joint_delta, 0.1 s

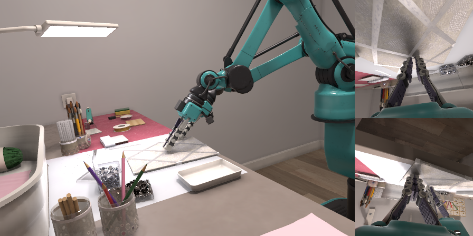R joints -67 73 111 30 48 -41, 296 704 28, -8 76 -64, -99 -11 0, 0. L joints 73 33 145 -6 51 10, 200 793 35, 11 62 -78, -99 17 0, 9. Torso joints 22. Camera -610 1096 322, 90 -38 -22, -41 -90 -11

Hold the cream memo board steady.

R500503499499502501500 L500500500500500500499
